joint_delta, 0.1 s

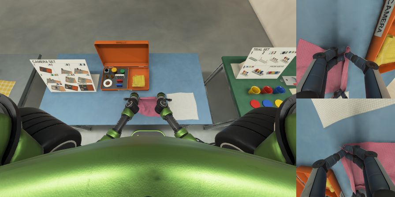R joints -30 -15 90 -56 -37 -108, 445 -102 28, 31 -2 -95, -94 12 -31, 0, tips 0 -7 143, 12 6 145, -12 6 145. L joints -27 -16 91 -50 -29 -118, 445 102 29, 31 -3 -95, 95 1 31, 0, tips 0 7 142, 12 -8 145, -12 -8 145. Torso joints 823. Base. Head 0 69. Camera 88 0 953, 36 0 -93, 0 -100 0

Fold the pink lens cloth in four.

R501500500503500498531t500482503i500518502m500519502 L499501499504498497531t500519503i500483502m500483502 B500500500 E500499
